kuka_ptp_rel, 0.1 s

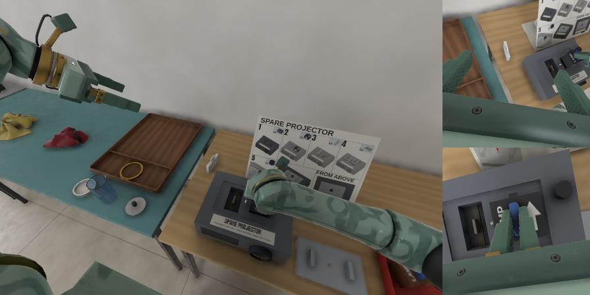R joints 63 14 -86 105 66 -113 -57, 448 1 176, 50 1 -86, 3 -100 1, 9. L joints 7 67 33 124 123 -98 -154, 418 376 458, 63 -41 -65, -54 -84 1, 110. Torso joints 390. Base. Camera 126 28 671, 67 24 -70, 34 -94 0

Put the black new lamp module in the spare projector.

R: PTP_REL {A1 -0.36, A2 0.00, A3 -0.29, A4 -0.48, A5 -0.85, A6 0.82, A7 -0.42}
R: GRIP(0.0)
